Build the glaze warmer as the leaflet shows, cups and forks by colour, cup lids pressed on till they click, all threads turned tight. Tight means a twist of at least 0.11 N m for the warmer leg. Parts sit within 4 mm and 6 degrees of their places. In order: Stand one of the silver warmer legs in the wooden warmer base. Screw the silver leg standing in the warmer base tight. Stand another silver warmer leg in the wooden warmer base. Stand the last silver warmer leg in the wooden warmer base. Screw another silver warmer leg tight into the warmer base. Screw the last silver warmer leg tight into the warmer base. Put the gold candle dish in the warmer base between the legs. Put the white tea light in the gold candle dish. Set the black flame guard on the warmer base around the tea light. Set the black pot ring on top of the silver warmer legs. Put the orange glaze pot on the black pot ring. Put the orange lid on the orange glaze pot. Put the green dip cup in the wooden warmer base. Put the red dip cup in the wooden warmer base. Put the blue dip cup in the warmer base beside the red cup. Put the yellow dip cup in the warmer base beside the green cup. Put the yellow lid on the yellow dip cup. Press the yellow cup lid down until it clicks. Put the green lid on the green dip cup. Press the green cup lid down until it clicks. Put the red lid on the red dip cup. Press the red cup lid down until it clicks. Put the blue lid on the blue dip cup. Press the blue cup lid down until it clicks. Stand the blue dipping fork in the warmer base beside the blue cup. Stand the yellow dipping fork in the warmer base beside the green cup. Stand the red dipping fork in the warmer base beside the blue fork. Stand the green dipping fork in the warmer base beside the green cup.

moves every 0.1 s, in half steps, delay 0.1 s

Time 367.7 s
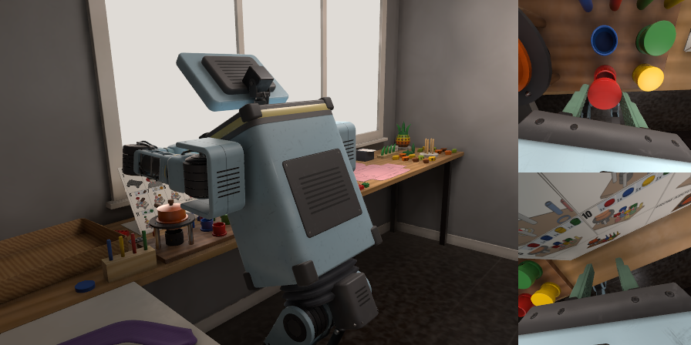C513 R505622662500600500587500550040e581556653 L455620604500600500588500547056e404554547

L499540504
L500532503
L500524500
L500520500
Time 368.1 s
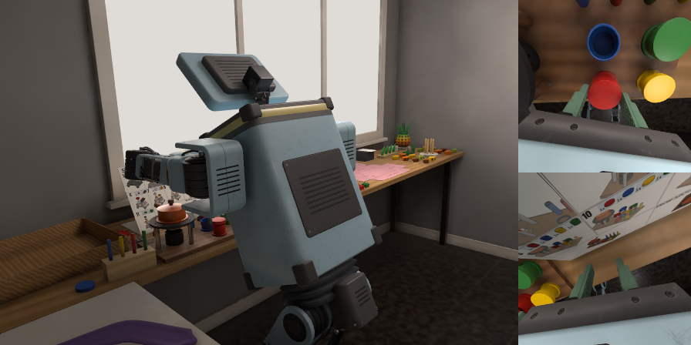C513 R505622662500600500587500550040e581556653 L454629605500600500588500547056e405558548

L500518500
hold
hold
L501506499499500501510
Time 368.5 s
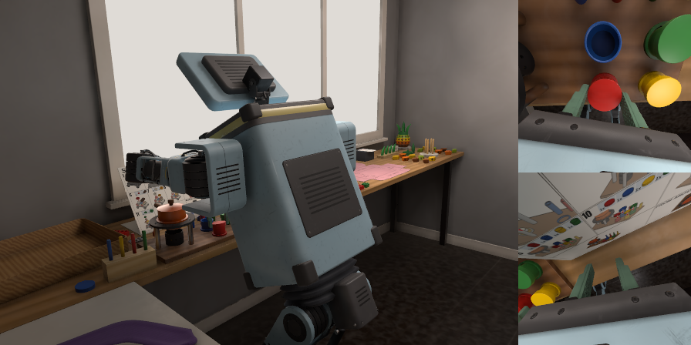C513 R505622662500600500587500550040e581556653 L454632605500600501588500547057e405560548

hold
hold
hold
L500496500
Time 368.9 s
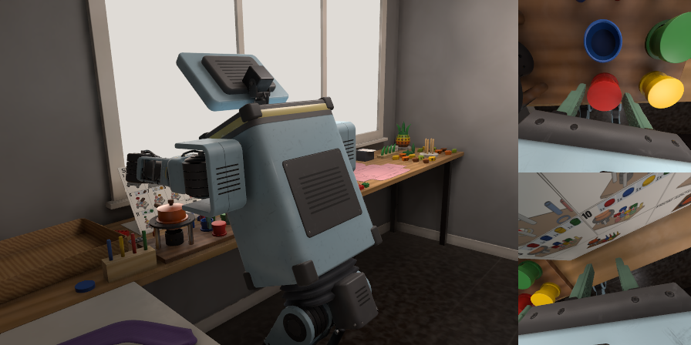C513 R505623663500600500587500550040e581556653 L454633605500600500588500547067e405560548

L500490500
L500484500
L499480499
L499482499
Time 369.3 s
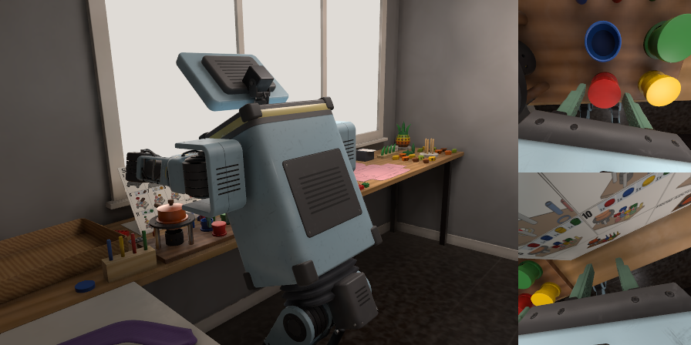C513 R505622662500600500587500550040e581556653 L454631605499600500588500547067e405559548

L500490500
hold
hold
L499500501500500500475
